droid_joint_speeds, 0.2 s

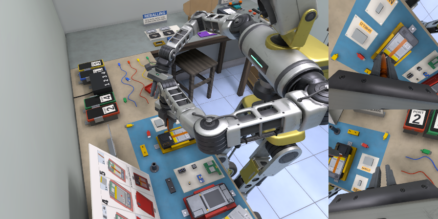R joints 46 71 -63 118 -113 53 8, 434 -245 910, 39 31 -87, 63 -78 1, 14. L joints 80 3 -98 83 -99 80 -62, 402 -60 889, 1 0 -100, -58 81 0, 14. Torso joints 449. Base. Camera 523 553 1615, -12 -69 -71, -98 20 -3

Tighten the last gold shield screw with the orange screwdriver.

[0.00, 0.00, 0.00, 0.00, 0.00, 0.00, 0.00, 0.87, 0.06, -0.02, -0.08, -0.03, 0.11, -0.06, -2.10, 1.00, 0.000, 0.000, 0.000, 0.00]
